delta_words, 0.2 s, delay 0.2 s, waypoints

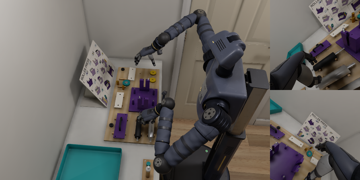R 63 1068 1223, 0 100 -1, -99 0 11, 96, tips 15 -12 123, 21 106 124, 4 106 125, -13 107 122, -28 104 102. L 69 1211 866, 0 100 0, 100 0 -9, 46, tips 15 -18 124, 23 -79 125, 6 -79 125, -10 -40 66, -22 -39 59. Base. Camera 2147, 0 73 68, 100 0 0

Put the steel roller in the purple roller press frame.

R right 6 down 30 away 97 tipaway 0 L right 24 down 44 away 22 tipaway 0 open 7t500505500i500498500m500498500r500500501l500500500 B500500499
